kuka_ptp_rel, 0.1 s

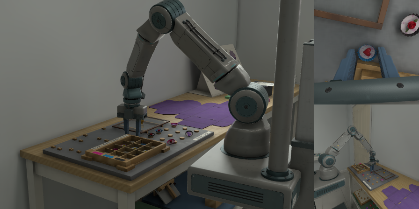R joints -10 41 -26 107 28 39 47, 550 -85 834, 0 0 -100, -98 -18 0, 36. Torso joints 497. Base. Camera -314 1274 1374, 47 -85 -25, -87 -48 0

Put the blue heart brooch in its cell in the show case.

PTP_REL {A1 0.06, A2 0.05, A3 0.03, A4 -0.02, A5 0.02, A6 -0.02, A7 -0.04}
